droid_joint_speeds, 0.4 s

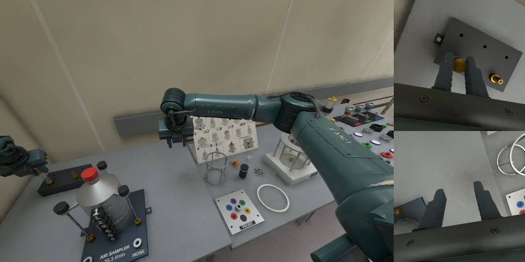R joints 92 29 -89 94 -108 86 75, 546 -106 222, 34 -5 -94, -16 -99 -1, 42. L joints 90 35 -119 42 -76 48 20, 686 419 118, 41 9 -91, 22 -98 1, 17. Torso joints 487. Base. Camera 113 -30 574, 78 -28 -56, -34 -94 0

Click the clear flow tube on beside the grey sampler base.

[0.00, 0.00, 0.00, 0.01, 0.00, 0.00, 0.00, 0.62, 0.21, 0.12, -0.06, 0.30, -0.10, 0.08, 0.16, 0.93, 0.000, 0.000, 0.000, 0.000]
